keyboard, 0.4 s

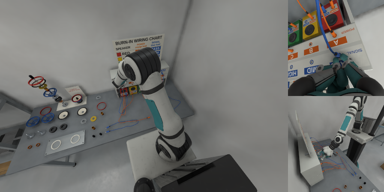R -217 666 668, -14 70 70, -46 -67 58, 33, tips 0 39 60, -15 10 72, 13 14 144, -9 12 142, 11 1 75. Base. Camera 918, 0 80 61, 100 0 0

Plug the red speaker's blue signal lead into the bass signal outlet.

> middle 0 1 1 ring -10 7 7
